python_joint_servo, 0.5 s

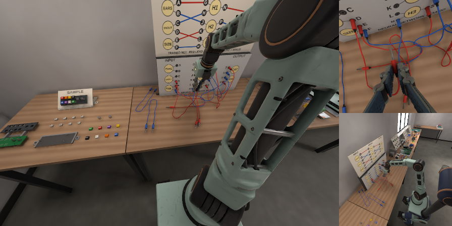R joints 41 17 32 100 -6 48 -8, 559 -116 186, 31 1 -95, 0 -100 -1, 13. Torso joints 237. Base. Head -7 47. Camera -1 125 593, 67 -9 -73, -13 -99 0
arm.servo_j([0.723, 0.304, 0.558, 1.743, -0.111, 0.836, -0.146])
arm.gripper.move(0.013)
torso.move(0.237)
base.move(0.000, 0.000, 0.000)
head.move(-0.127, 0.825)

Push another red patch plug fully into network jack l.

arm.servo_j([0.652, 0.567, 0.485, 1.557, -0.204, 0.705, -0.164])
arm.gripper.move(0.000)
head.move(-0.127, 0.824)
